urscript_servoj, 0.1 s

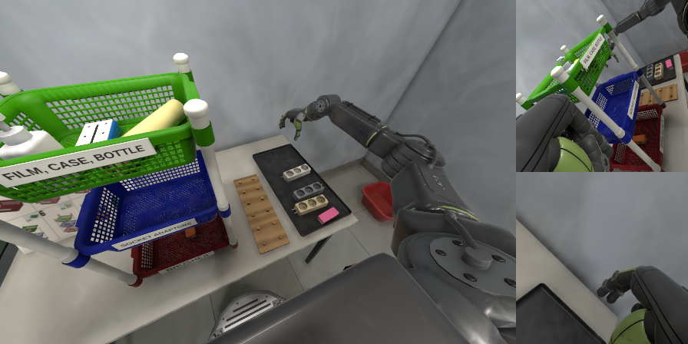R joints 65 54 -60 65 82 -46 -11, 645 -403 238, 17 5 -98, 95 24 17, 75, tips 15 2 124, 24 92 126, 6 92 126, -10 40 66, -22 39 59. L joints 112 114 -65 106 145 -102 -42, 196 424 500, 15 -27 -95, -48 82 -31, 0, tips 21 -44 80, 17 -48 124, 6 -44 74, -10 -40 66, -22 -39 59. Torso joints 462. Base. Head -22 48. Camera 92 -28 690, 62 -25 -74, -38 -93 0
servoj([1.1353, 0.9512, -1.0469, 1.1358, 1.4242, -0.7998, -0.1904]) # right
rq_move(56) # right
set_thumb([0.015, 0.002, 0.124]) # right
set_index([0.024, 0.092, 0.126]) # right
set_middle([0.006, 0.092, 0.126]) # right
set_ring([-0.010, 0.040, 0.066]) # right
set_little([-0.022, 0.039, 0.059]) # right
servoj([1.9476, 1.9956, -1.1406, 1.8468, 2.5272, -1.7782, -0.7345]) # left
rq_move(255) # left
set_thumb([0.021, -0.044, 0.080]) # left
set_index([0.017, -0.048, 0.124]) # left
set_middle([0.006, -0.044, 0.074]) # left
set_ring([-0.010, -0.040, 0.066]) # left
set_little([-0.022, -0.039, 0.059]) # left
set_torso([0.462])
set_base([0.000, 0.000, 0.0000])
set_head([-0.3846, 0.8375])

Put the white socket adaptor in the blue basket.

servoj([1.1348, 0.9500, -1.0464, 1.1325, 1.4258, -0.7996, -0.1934]) # right
rq_move(55) # right
set_index([0.024, 0.092, 0.125]) # right
set_middle([0.006, 0.092, 0.125]) # right
servoj([1.9472, 1.9949, -1.1401, 1.8487, 2.5271, -1.7769, -0.7325]) # left
set_thumb([0.022, -0.045, 0.081]) # left
set_index([0.017, -0.048, 0.125]) # left
set_little([-0.022, -0.038, 0.060]) # left
set_base([-0.002, 0.035, -0.0955])
